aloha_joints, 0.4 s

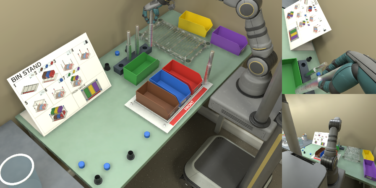R joints -1 21 15 74 9 51 -24, 571 154 304, 0 0 -100, 84 55 0, 12, tips 13 23 104, 17 47 106, 3 47 105. Torso joints 580. Base. Camera -198 1104 1146, 44 -51 -74, -75 -66 1
[-0.010, 0.372, 0.253, 1.287, 0.155, 0.885, -0.422, 0.15, 0.013, 0.023, 0.104, 0.017, 0.047, 0.106, 0.003, 0.047, 0.105, 0.580, 0.000, 0.000, 0.000]

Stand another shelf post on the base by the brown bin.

[0.043, 0.243, 0.457, 1.438, 0.382, 1.036, -0.891, 0.00, 0.014, 0.033, 0.102, 0.017, 0.040, 0.103, 0.003, 0.044, 0.103, 0.580, 0.000, 0.000, 0.000]
